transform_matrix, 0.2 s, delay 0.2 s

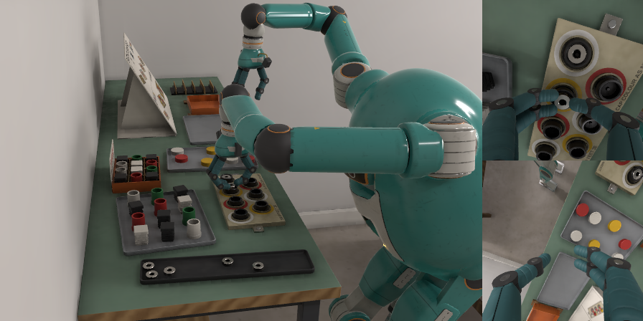R 325 -424 173, 1 1 -100, 89 46 2, 35, tips 0 -27 146, 12 25 146, -12 25 146. L 438 -123 26, 4 2 -100, -97 -22 -4, 14, tips 0 17 129, 12 -14 131, -12 -14 131. Base. Camera 665 1119 651, -18 -90 -40, -98 19 2
right matrix: -0.458 0.889 0.012 0.325 0.889 0.458 0.010 -0.424 0.003 0.015 -1.000 0.173; gripper: 0.035; thumb: 0.000 -0.027 0.146; index: 0.012 0.025 0.146; middle: -0.012 0.025 0.146
left matrix: 0.221 -0.975 0.036 0.438 -0.975 -0.220 0.018 -0.123 -0.010 -0.039 -0.999 0.026; gripper: 0.014; thumb: 0.000 0.017 0.129; index: 0.012 -0.014 0.131; middle: -0.012 -0.014 0.131
base: 0.000 0.000 0.000

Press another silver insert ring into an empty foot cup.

right matrix: -0.459 0.889 0.012 0.325 0.889 0.458 0.010 -0.424 0.003 0.015 -1.000 0.173; index: 0.012 0.024 0.146; middle: -0.012 0.024 0.146
left gripper: 0.020; thumb: 0.000 0.021 0.129; index: 0.012 -0.017 0.131; middle: -0.012 -0.018 0.131
